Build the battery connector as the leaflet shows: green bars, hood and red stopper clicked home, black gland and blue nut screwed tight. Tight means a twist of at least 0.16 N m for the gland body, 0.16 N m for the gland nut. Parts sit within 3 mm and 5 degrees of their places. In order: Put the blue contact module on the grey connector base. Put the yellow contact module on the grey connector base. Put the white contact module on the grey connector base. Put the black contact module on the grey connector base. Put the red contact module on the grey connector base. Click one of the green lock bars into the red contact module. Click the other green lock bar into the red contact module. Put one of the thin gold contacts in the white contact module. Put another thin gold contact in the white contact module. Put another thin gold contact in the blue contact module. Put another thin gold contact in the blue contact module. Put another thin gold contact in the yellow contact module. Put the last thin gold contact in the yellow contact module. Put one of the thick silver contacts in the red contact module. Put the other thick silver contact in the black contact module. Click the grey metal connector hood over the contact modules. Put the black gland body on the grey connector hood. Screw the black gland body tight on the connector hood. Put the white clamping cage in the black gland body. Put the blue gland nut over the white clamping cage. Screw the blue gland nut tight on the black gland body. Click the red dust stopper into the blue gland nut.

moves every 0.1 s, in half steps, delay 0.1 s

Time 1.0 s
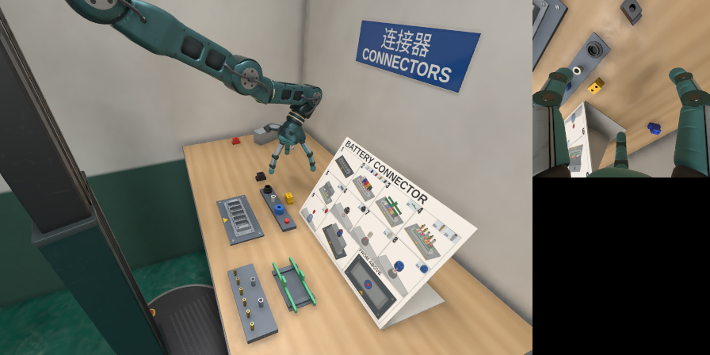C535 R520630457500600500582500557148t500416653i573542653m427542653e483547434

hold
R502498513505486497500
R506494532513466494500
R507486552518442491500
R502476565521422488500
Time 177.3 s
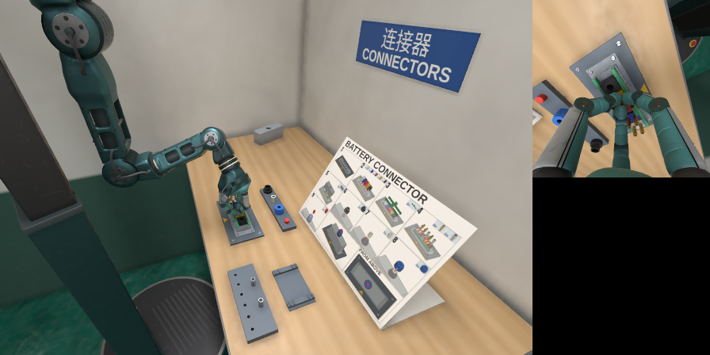C535 R474645411499600502423498564003t500491652i509505652m491505652e398601408

Rt500499500i501501500m499501500
Rt500498500i501501500m498501500
Rt500498500i502501500m498501500
Rt500498500i502501500m498501500
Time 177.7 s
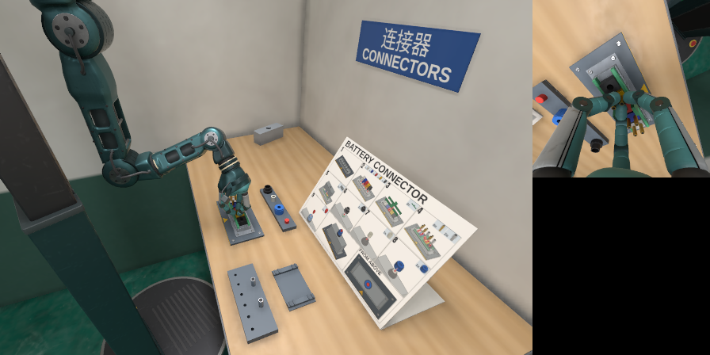C535 R474645411499600502423498564008t500489652i511506652m489507652e398601408

Rt500497500
R500498500t500497500
R500492500
R500484500
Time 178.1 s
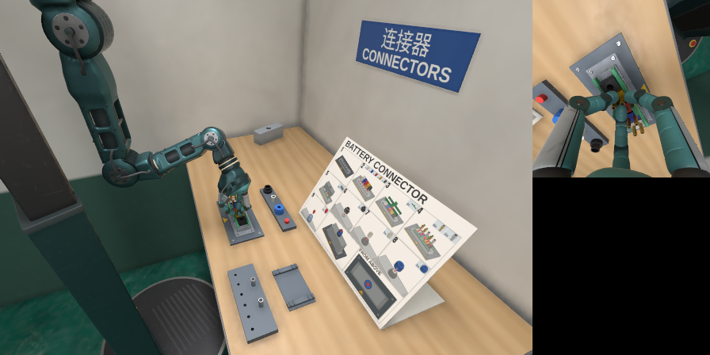C535 R474645411499600502423498564012t500486652i512507652m487507652e398601408

R500476500
R500472496
R508476474500506500500
R515484447500514500500
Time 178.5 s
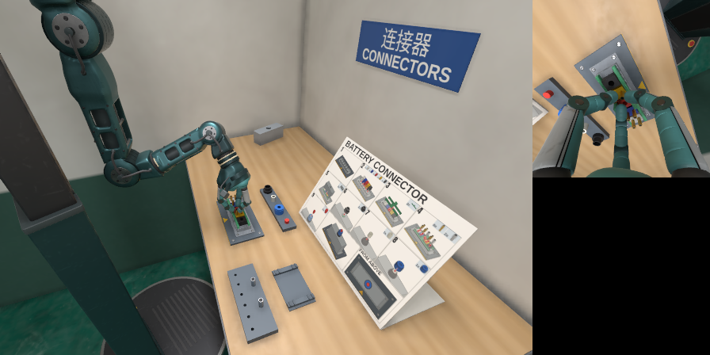C535 R474640410499600502423498564013t500485652i512507652m487508652e399602408

R522490416498522501500
R527496394497528499500
R530500386497530499500
R529504384497530499500
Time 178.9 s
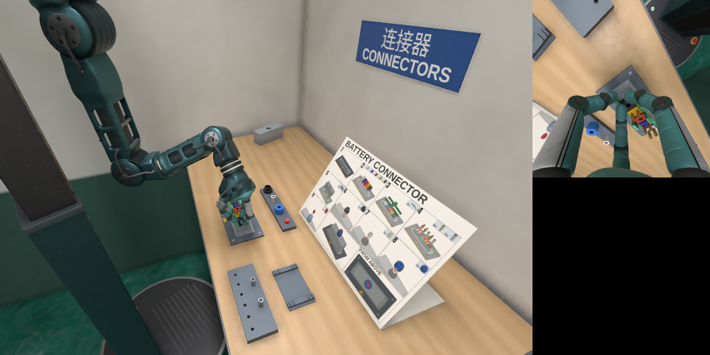C535 R479638391499600502435498576013t500485652i512507652m487508652e404602409

R529506384497528499500
R529510384497528499500
R530514386497530499500
R528518391497528499500
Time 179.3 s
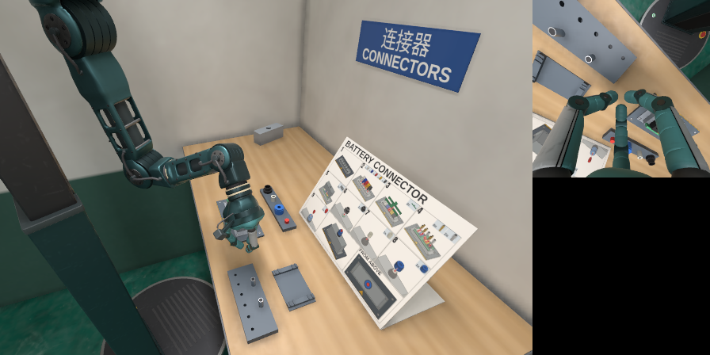C535 R485640367500600501453499588013t500485652i512507652m487508652e415601405

R523518418497522499500
R515516448497514499500
R507512477
R501508493
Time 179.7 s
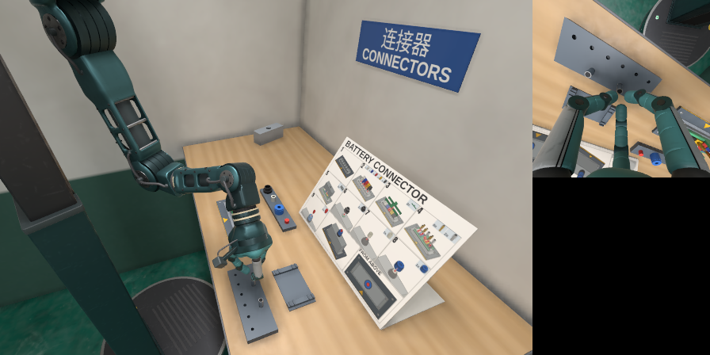C535 R489643352500600500465500594013t500485652i512507652m487508652e424598398

R500506500
R500502500
hold
R500500500
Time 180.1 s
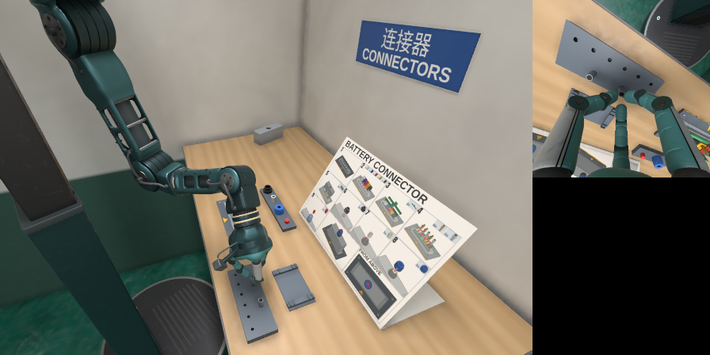C535 R489644352500600500465500594013t500485652i512507652m487508652e424598398

hold
hold
R498506501500502500500t500498500i502501500m498501500
R497510499501502502500
R499512498i502501500
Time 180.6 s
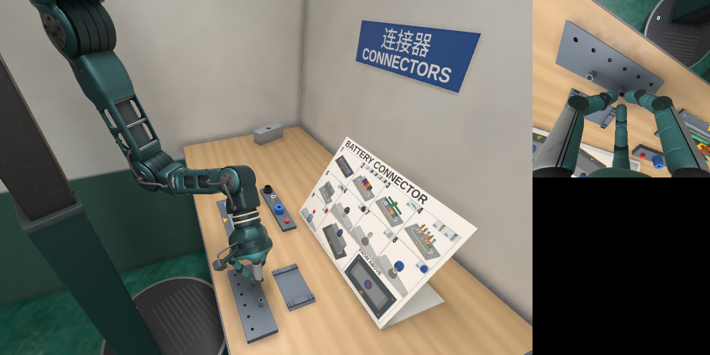C535 R489645352500600500466500594014t500485652i513507652m487508652e424598398

R502512499
R500518500
R498524501
R498520501
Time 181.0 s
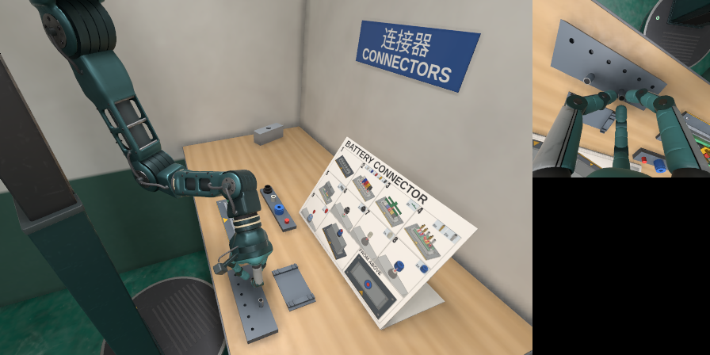C535 R489648351500600500466500594017t500483652i514508652m485509652e424598398

R500512500
hold
hold
hold
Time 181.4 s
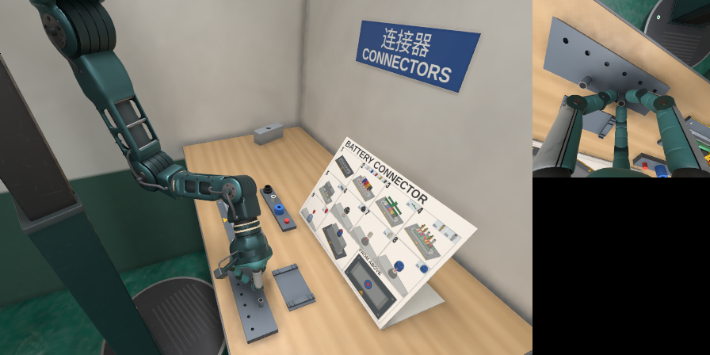C535 R488651351500600500466500594017t500483652i515508652m485509652e424598398

Rt500505500i496498500m503498500
hold
Rt500505500i496498500m504498500
Rt500505500i496498500m504498500
Rt500501499i499499499m501499499
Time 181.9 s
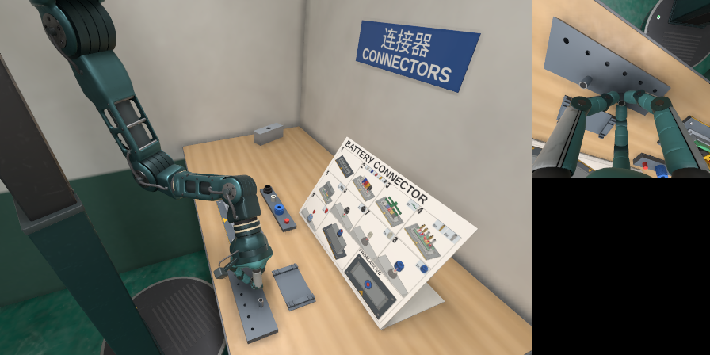C535 R488651351500600500466500594010t500488653i512507653m488507652e424598398

Rt500504498i494497497m505497497
Rt500507496i490495494m509495495
Rt500509496i489494494m511494494
R500494500t500508496
R500486500
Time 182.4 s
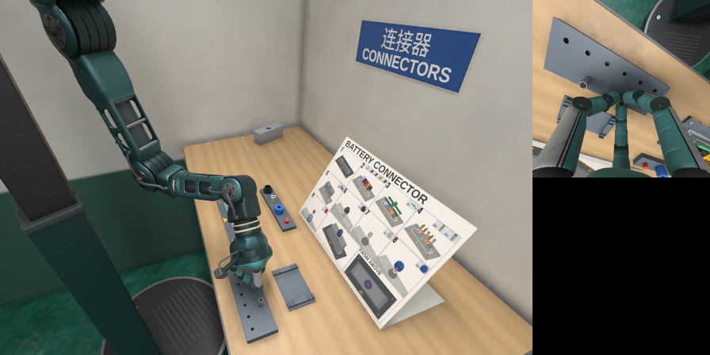C535 R488651351500600500466500594007t500489652i510506652m489507652e424598398

R500474500
R500466500
R498458514500496500500
R493454537500490500500
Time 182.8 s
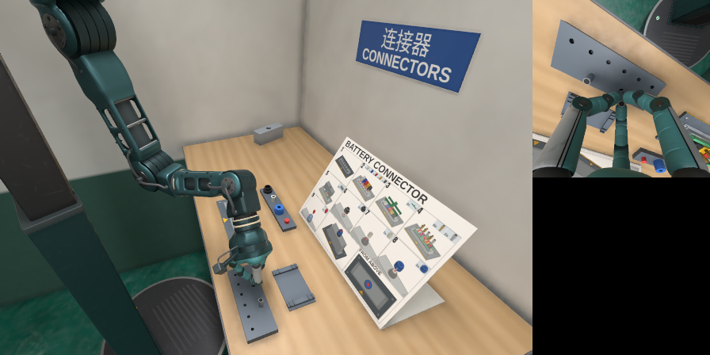C535 R488646351500600500466500594007t500489652i510506652m489507652e424598398

R484458569500480500500
R475464601500470500500
R470472623501462502500
R469480630501460502500
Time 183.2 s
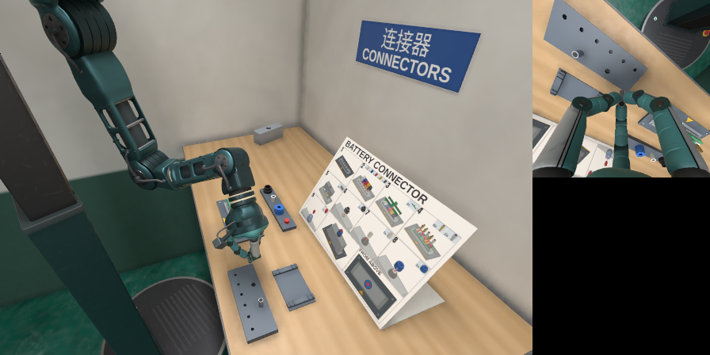C535 R486637365500600500454500589007t500489652i510506652m489507652e419600403

R469486632501460502500
R469492632503460501500
R469496632503460501500
R469498632503460501500
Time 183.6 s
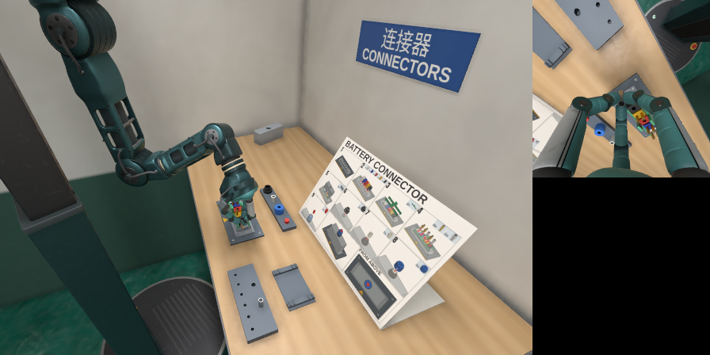C535 R479634392499600499430500572007t500489652i510506652m489507652e407601409

R472502613503466501500
R480506580503476501500
R491508546503486501500
R496506524
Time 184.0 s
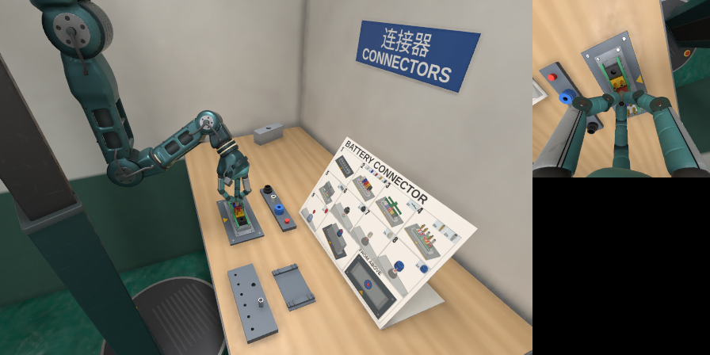C535 R474634415499600499415500553007t500489652i510506652m489507652e400602409

R498504510503498501500
hold
hold
hold
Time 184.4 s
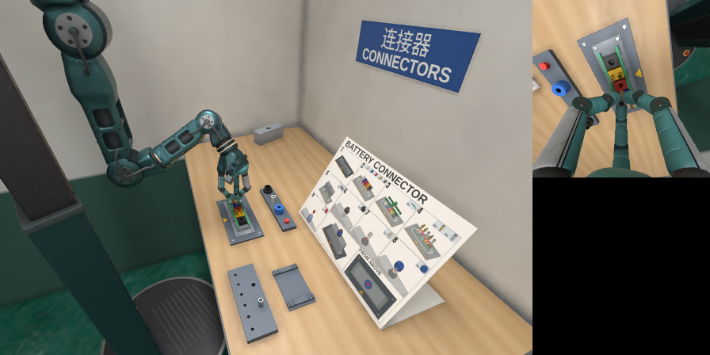C535 R473635418499600500414499550007t500489652i510506652m489507652e400602408

hold
hold
R501512497501500497500
R501524497503500496500
R501530497
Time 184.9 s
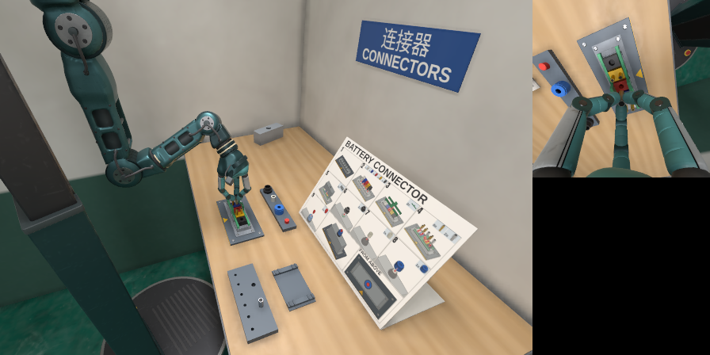C535 R473636418500600501414499550007t500489652i510506652m489507652e400602408

R502526499
R500518500
R500508500
R500506500
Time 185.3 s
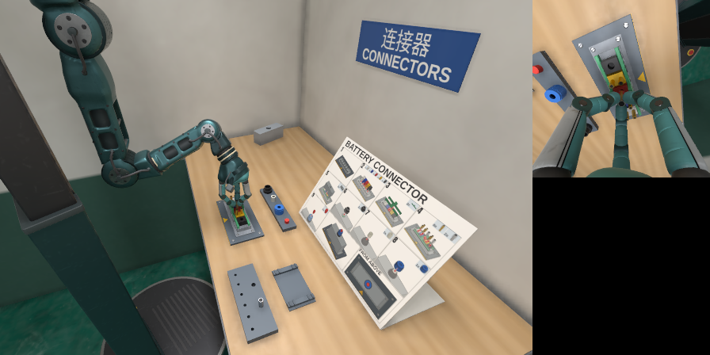C535 R473641417500600502414500550007t500489652i510506652m489507652e397601408

R500506500
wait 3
Rt500504498i495497497m505497497
Rt500500499i499500500m501500500
Rt500499500i501500500m499500500
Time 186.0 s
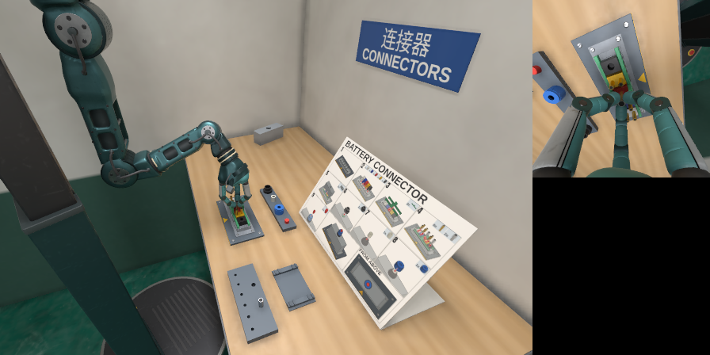C535 R474642417500600502414500551007t500489652i510506652m489507652e397601407

Rt500498500i501501500m499501500
Rt500498500i502501500m498501500
Rt500497500i502501500m498501500
Rm498501500
